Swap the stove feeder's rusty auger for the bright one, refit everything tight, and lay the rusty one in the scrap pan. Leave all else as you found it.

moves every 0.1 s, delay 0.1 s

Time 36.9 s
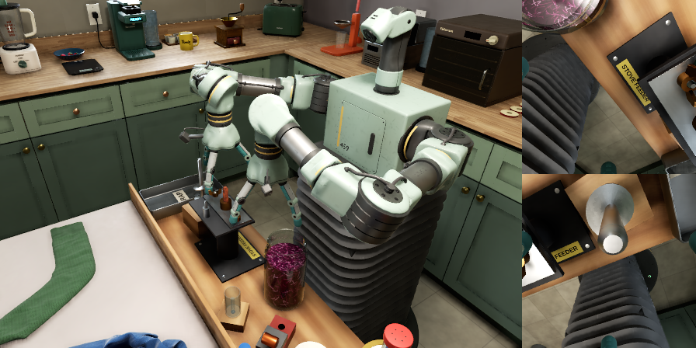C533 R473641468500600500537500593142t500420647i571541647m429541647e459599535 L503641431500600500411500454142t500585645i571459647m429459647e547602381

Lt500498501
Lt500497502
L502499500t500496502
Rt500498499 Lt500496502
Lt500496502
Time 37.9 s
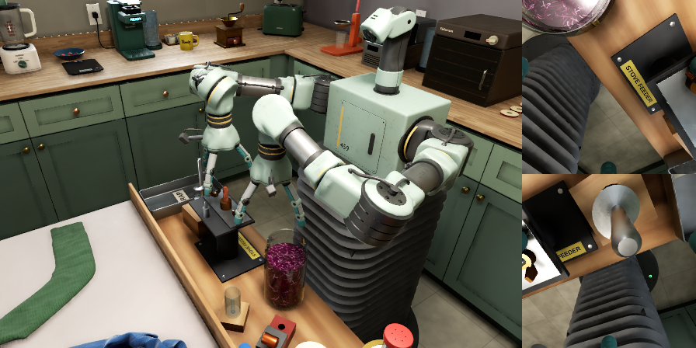C533 R473641467500600500537500593142t500417646i571541647m429541647e459599534 L504641430500600500411500453142t500582647i571459647m429459647e549602380

Rt500499500
hold
hold
R503499497 L505499501
R504499494 L508499502
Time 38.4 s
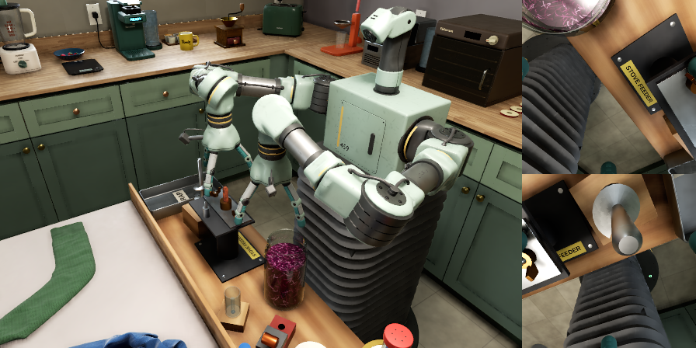C533 R473641467500600500537500593142t500417646i571541647m429541647e459599534 L504641430500600500411500453142t500581647i571459647m429459647e549602380

R507499492t500500499 L511499505e500506499
R509499491t500499500 L511498507t500499501e498505501
R512499493t500499500 L508498510t500499500e495503504
R514499496 L505498512e493502506
R516499500 L501498514
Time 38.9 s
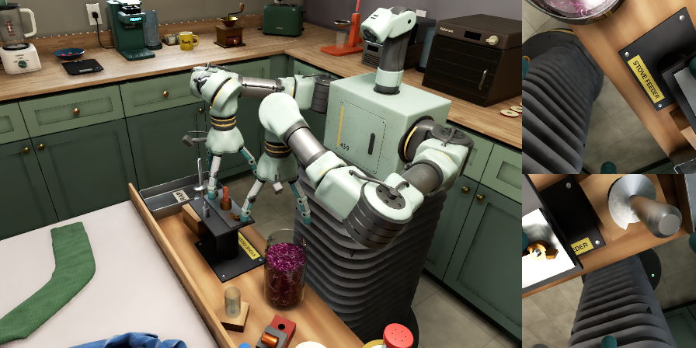C533 R477641464500600500537500593142t500417647i571541647m429541647e459599529 L508641434500600500412500453142t500582647i571459647m429459647e548603381

R516499504 L497498514
R514499508 L493499512
R510499511t500501500 L490499510
R506499513t500502500 L488499507t500501500
R503498514 L487499503
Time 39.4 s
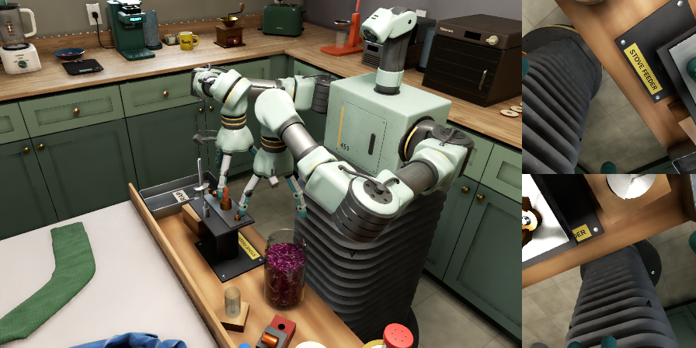C533 R482641466500600500537500593142t500416646i571541647m429541647e459600530 L505641438500600500412500453142t500579647i571459647m429459647e544603384

R499498513t500503501 L488499498
R495498512t500503501 L489499495t500503499
R491498509t500503501 L492499491
R489498506t500503501 L495499489t500504499
R487498503 L499499487t500503499
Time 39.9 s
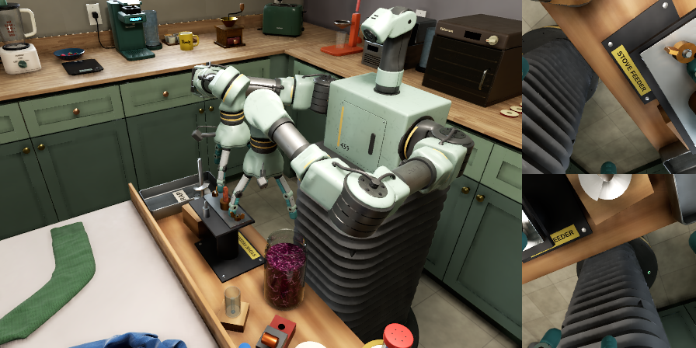C533 R479641472500600500536500593142t500418646i571541647m429541647e459600536 L499641436500600500411500453142t500581647i571459647m429459647e543602385

R487499500t500502501 L502499487t500503499
R487499496 L506499487
R489499492t500499500 L510499489t500503499
R493499488 L513499491t500502499
R497499487t500497499 L515499494
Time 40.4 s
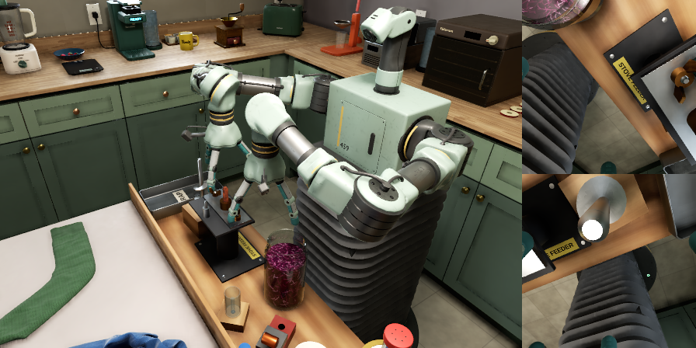C533 R474641470500600500536500593142t500422648i571541647m429541647e459599537 L501641432500600500411500454142t500584646i571459647m429459647e546602382

R501499487t500496499 L516499498
R505499487t500495498 L515499502t500498501
R509499489 L513498506t500497501
R512499491t500496498 L511498510t500496502
R514498495 L507498513t500495502
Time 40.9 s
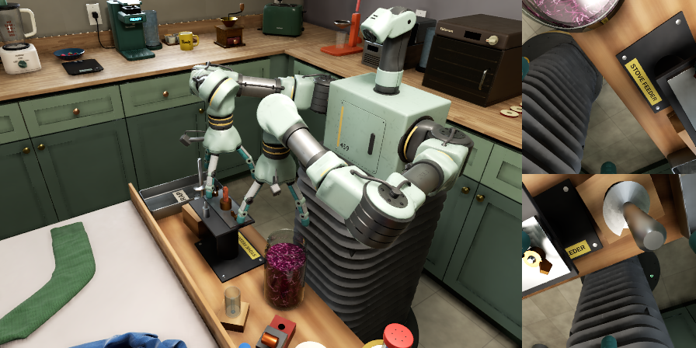C533 R474641465500600500537500593142t500419647i571541647m429541647e459599531 L507641432500600500412500453142t500585645i571459647m429459647e549603379

R516498498t500497499e500506492 L503499514
R516498502 L499498514t500496501
R515499506 L495498513
R512499510t500501501 L492498511t500497501
R509499512t500502501 L489499508
